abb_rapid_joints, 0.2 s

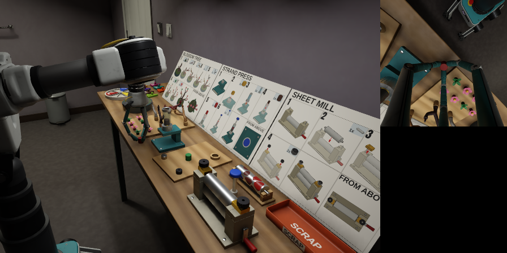R joints 106 15 -108 95 -80 74 146, 467 71 23, 0 0 -100, -35 94 0, 17, tips 0 -14 199, 13 8 199, -13 8 199. Torso joints 299. Base. Camera 305 -928 533, 32 85 -42, 93 -36 0
MoveAbsJ [106.3,14.8,-107.9,94.6,-79.5,74.5,146.1], vmax, fine, tool0;
g_MoveTo 16.8;
Set_thumb [0.0,-14.3,198.9];
Set_index [13.2,7.5,199.3];
Set_middle [-13.0,7.6,199.3];
Set_torso [298.6];
Set_base [0.0,0.0,0.0];

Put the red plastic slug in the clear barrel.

MoveAbsJ [108.7,15.4,-106.0,94.8,-77.1,76.9,145.4], vmax, fine, tool0;
g_MoveTo 1.8;
Set_thumb [0.0,-4.6,195.7];
Set_index [-0.7,-0.7,193.8];
Set_middle [0.8,-0.5,193.7];
Set_base [-0.1,0.1,0.0];
